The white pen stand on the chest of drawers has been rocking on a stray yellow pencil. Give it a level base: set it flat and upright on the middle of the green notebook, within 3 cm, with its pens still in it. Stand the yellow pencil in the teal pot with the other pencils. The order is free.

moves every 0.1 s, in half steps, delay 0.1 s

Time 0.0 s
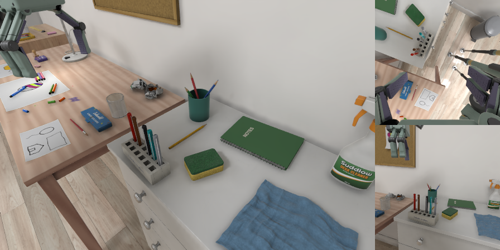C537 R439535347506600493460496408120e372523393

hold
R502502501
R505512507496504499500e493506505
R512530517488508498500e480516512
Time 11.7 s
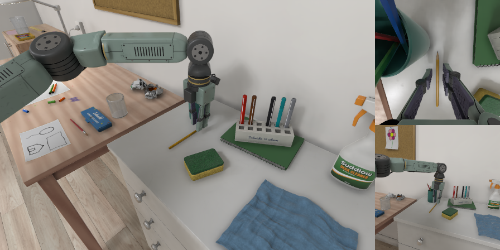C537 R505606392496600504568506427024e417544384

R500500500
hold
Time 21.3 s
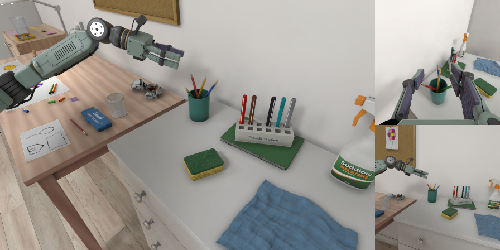C537 R490559417593532484483500401060e352575405

hold
hold
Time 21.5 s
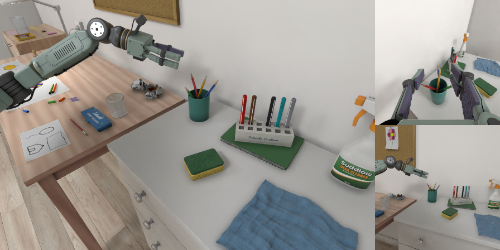C537 R490559417593532484483500401060e352575405

hold
hold
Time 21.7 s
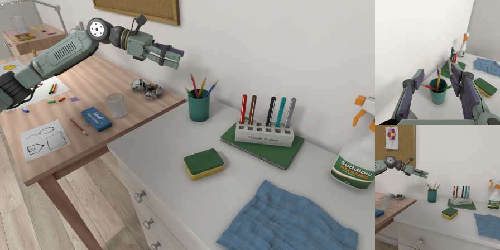C537 R490559417593532484483500401060e352575405

hold
hold
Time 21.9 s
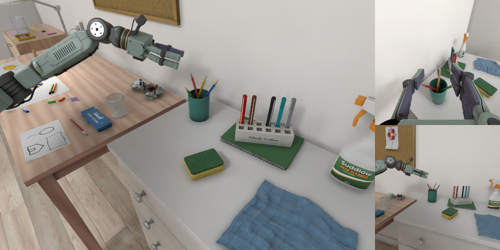C537 R490559417593532484483500401060e352575405

done
